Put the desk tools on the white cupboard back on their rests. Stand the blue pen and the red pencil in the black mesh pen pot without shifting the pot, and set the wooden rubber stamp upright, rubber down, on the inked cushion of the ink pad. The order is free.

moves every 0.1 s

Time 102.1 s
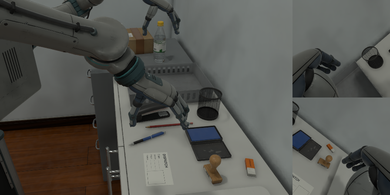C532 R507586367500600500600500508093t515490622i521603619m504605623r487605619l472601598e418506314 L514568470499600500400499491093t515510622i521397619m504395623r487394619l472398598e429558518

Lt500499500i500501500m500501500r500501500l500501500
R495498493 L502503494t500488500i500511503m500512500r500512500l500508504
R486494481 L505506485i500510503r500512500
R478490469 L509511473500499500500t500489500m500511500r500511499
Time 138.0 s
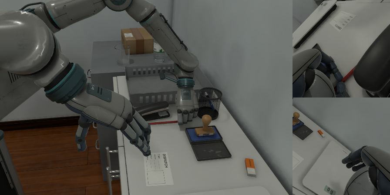C532 R485576337500600500600500509093t515490622i521603619m504605623r487605619l472602598e387519288 L532643437500600500502500600000t518461603i520446603m507467573r492471567l483469559e478534457

L500494500
L501490500t501496498i500503498
L500485500
L501479500500500499500r500499498
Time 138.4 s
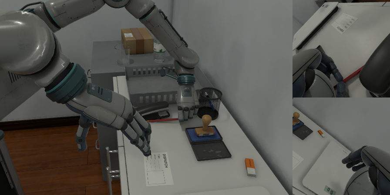C532 R485576337500600500600500509093t515490622i521603619m504605623r487605619l472602598e387519288 L532639437500600500502500600000t518461603i520446602m507467573r492471566l483469559e477531457

L503474500500500498500
L510468501500498493500
L517464502500496487500e485474503
L522465503500495483500e484475503
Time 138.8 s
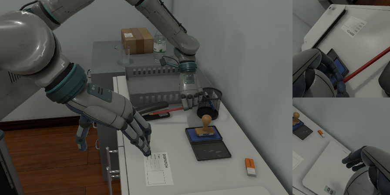C532 R485576337500600500600500509093t515490622i521603619m504605623r487605619l472602598e387519288 L537626437511599500499500600000t518461603i520446602m507467573r492471566l483469559e472521459

L524469503500495482500
L525471504501495482500
L524474505501495482500
L524475506502494481500
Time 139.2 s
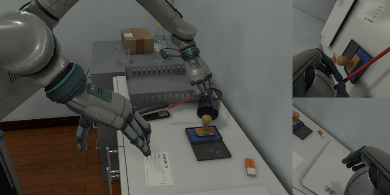C532 R485576337500600500600500509093t515490622i521603619m504605623r487605619l472602598e387519288 L549613439537593503492500600000t518461603i520446602m507467573r492471566l483469559e466514462

L523475506502494481500
L521475507503495482500
L520475508503495482500e489495520
L520476509503495481500e488501529
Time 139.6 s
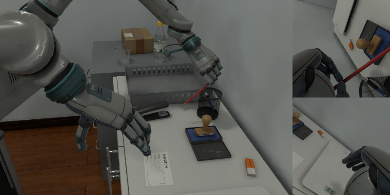C532 R485576337500600500600500509093t515490622i521603619m504605623r487605619l472602598e387519287 L560600443563577511482500598000t518461603i520446602m507467573r492471566l483469559e460511473

L519477509503495481500e487514547
L517477509504495482500e485532563
L517475510505495482500
L516474512505495481500
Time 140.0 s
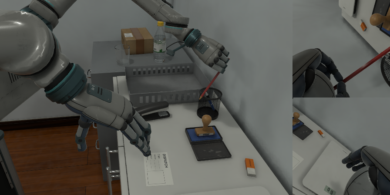C532 R485576337500600500600500509093t515490622i521603619m504605623r487605619l472602598e387519287 L567591446578560520476500597000t518461603i520446602m507467573r492471566l483469559e456522492

L514476512505495481500
L511484510504495484500
L508494508503496488500e499530514
L504499504
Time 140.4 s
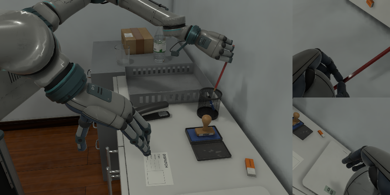C532 R485576337500600500600500509093t515490622i521603619m504605623r487605619l472602598e387519287 L573584451587540529469500595000t518461603i520446602m507467573r492471566l483469559e453538503

L501500501501500498500
L500500499500500499500
hold
hold
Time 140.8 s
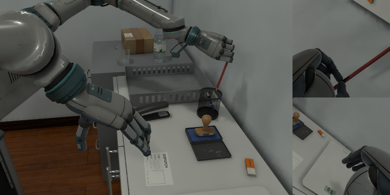C532 R485576337500600500600500509093t515490622i521603619m504605623r487605619l472602598e387519288 L573584452588538529468500595000t518461603i520446602m507467573r492471566l483469559e453539504

L498506506
L496514511e495507506
L493523513501500500500e494512508
L491530512e495516508
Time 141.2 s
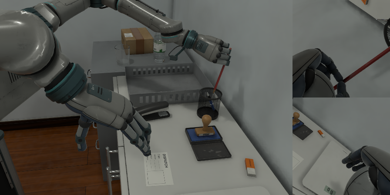C532 R485576337500600500600500509093t515490622i521603619m504605623r487605619l472602598e387519288 L571589455588538529468500595000t518461603i520446602m507467573r492470566l483469559e452542506

L491535507e497517506
L492534501501500500500
L493529498
L495522497
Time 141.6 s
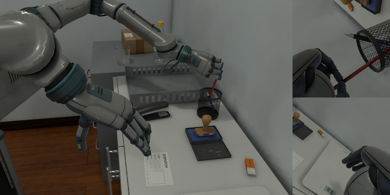C532 R485576337500600500600500509093t515490622i521603619m504605623r487605619l472602598e387519288 L568604457588537530468499595000t518461603i520446602m507467573r492470566l483469559e451549508

L496515498
L497510499
L498505499
hold
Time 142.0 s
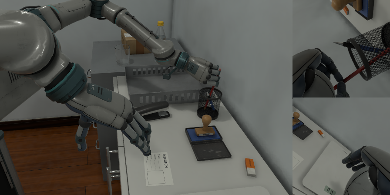C532 R485576337500600500600500509093t515490622i521603619m504605623r487605619l472602598e387519288 L566608456588537530468498595000t518461603i520446602m507467573r492470566l483469559e452551508

L500500500
hold
Li500502499
Lt500499500i500501500r500500499
Lt500501500i500499500r500499500l501500500
